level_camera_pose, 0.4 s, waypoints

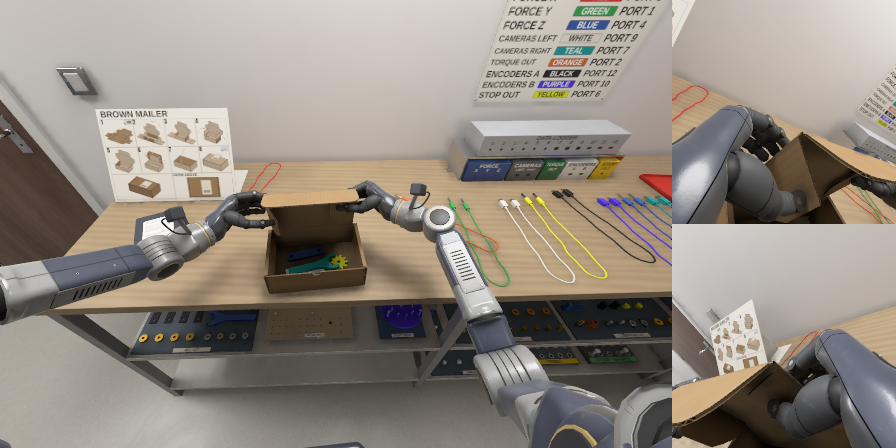R 10 422 513, -97 25 -6, -10 -18 98, 3, tips 15 31 123, 21 48 125, 5 50 125, -12 55 120, -27 51 109. L -159 417 473, 95 25 22, 17 18 -97, 47, tips 14 -15 125, 21 -77 125, 4 -77 125, -12 -78 121, -27 -80 109. Base. Head -5 44. Camera 1475, 0 70 72, 100 0 0
R503606378403525494490482598003t500500500i500500500m500500500r500500500l500500500 L460604368595525522517518403047t500500500i500500500m500500500r500500500l500500500 B500500500 E500500

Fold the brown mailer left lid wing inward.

R502607378403525494489482598000t500528488i497479489m500489493l499499500 L464604370595525518514518403036t500498499i500508500m500509500r500508500l500509500 E499500
